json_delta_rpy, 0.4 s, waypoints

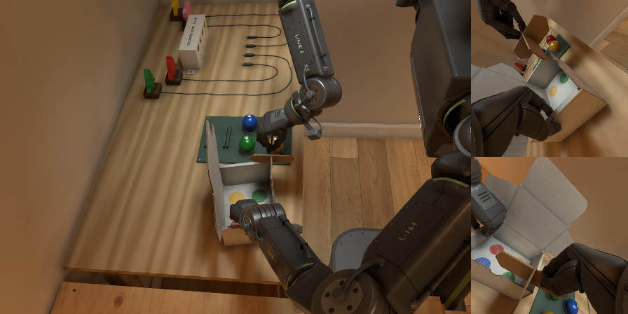R 419 -23 166, 7 -1 -100, 100 1 7, 0, tips 13 33 104, 21 43 106, 6 44 104, -8 36 47, -18 35 42. L 469 151 75, 25 8 -97, -29 96 0, 0, tips 16 -29 105, 17 -46 106, 5 -38 52, -9 -36 47, -19 -35 42. Base. Camera 344 646 983, 15 -61 -78, -99 -12 -10

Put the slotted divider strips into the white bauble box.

{"right": {"position": {"x": 0.0, "y": 0.1, "z": 0.0}, "thumb": {"thumb_x": 2.8, "thumb_y": 16.1, "thumb_z": -6.6}, "index": {"index_x": -2.9, "index_y": -7.4, "index_z": -3.1}, "middle": {"middle_x": -1.0, "middle_y": -6.6, "middle_z": -3.6}, "ring": {"ring_x": -0.1, "ring_y": 0.1, "ring_z": -0.2}, "little": {"little_x": 0.3, "little_y": 0.0, "little_z": 0.0}}, "left": {"position": {"x": 3.0, "y": 0.6, "z": -0.3}, "rotation": {"roll": -0.1, "pitch": 0.1, "yaw": -6.8}, "thumb": {"thumb_x": 4.7, "thumb_y": -16.3, "thumb_z": -6.2}, "index": {"index_x": -0.6, "index_y": 14.9, "index_z": -6.7}, "middle": {"middle_x": 0.0, "middle_y": 0.0, "middle_z": -0.1}, "ring": {"ring_x": 0.3, "ring_y": 0.2, "ring_z": 0.2}, "little": {"little_x": 0.3, "little_y": 0.0, "little_z": 0.0}}, "base": {"forward": 0.2, "left": 0.1, "turn_left": 0.0}}
